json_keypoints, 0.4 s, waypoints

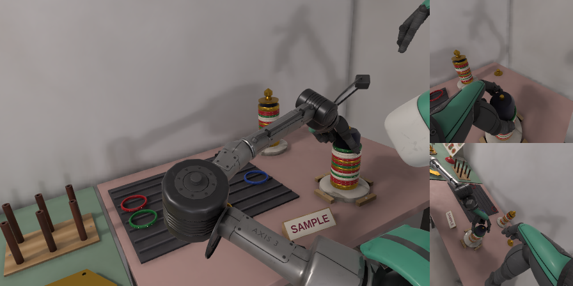R 420 -198 365, 0 -1 -100, 87 50 -1, 96, tips 15 -12 123, 21 106 124, 4 106 125, -13 107 122, -28 104 102. L 520 -81 141, -15 -55 -82, -93 36 -7, 67, tips 18 -11 126, 24 -98 126, 4 -90 126, -10 -40 66, -21 -39 59. Base. Camera -43 504 507, 84 -35 -41, -41 -91 -9
{"right": {"points": [420.4, -197.2, 485.1, 369.7, -226.9, 365.4, 470.3, -169.0, 364.7], "thumb": [15.0, -12.0, 123.1], "index": [21.1, 105.6, 124.2], "middle": [4.0, 106.3, 125.3], "ring": [-12.5, 106.7, 121.6], "little": [-28.1, 104.4, 102.2]}, "left": {"points": [537.9, -15.0, 239.0, 479.1, -65.6, 137.6, 560.4, -97.2, 143.9], "thumb": [18.4, -11.4, 126.0], "index": [24.0, -97.8, 125.8], "middle": [3.6, -89.8, 125.7], "ring": [-9.9, -39.8, 66.0], "little": [-21.0, -39.1, 59.2]}, "base": [0.0, 0.0, 0.000]}

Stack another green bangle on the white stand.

{"right": {"points": [420.0, -197.0, 485.3, 369.0, -226.4, 365.7, 470.3, -169.8, 364.9]}, "left": {"points": [544.9, 0.1, 281.6, 482.1, -49.0, 179.8, 571.3, -83.7, 186.8], "thumb": [18.0, -4.9, 126.0], "index": [24.0, -101.6, 125.8], "middle": [4.1, -95.1, 125.6], "ring": [-10.2, -40.5, 66.1], "little": [-21.4, -39.1, 60.0]}}
